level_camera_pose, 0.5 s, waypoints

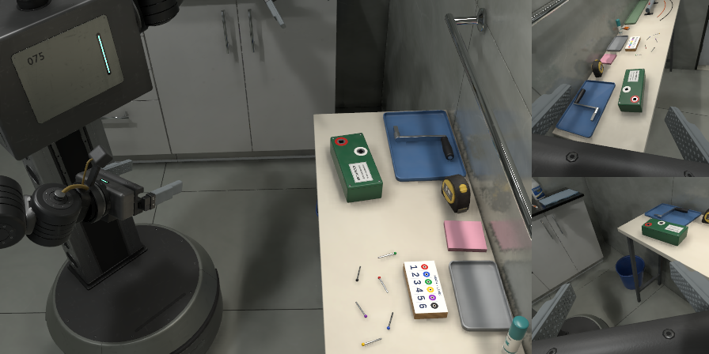R -252 704 763, 53 38 76, 83 -4 -56, 110. L 45 659 1264, 39 42 -82, -88 43 -20, 110. Camera 961, -5 68 73, 100 7 0
R437676441553538576583496444110 L511665566539542418412543480110

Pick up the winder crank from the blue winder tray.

R441679443553538576583496444059 L514667565542542420412540475057
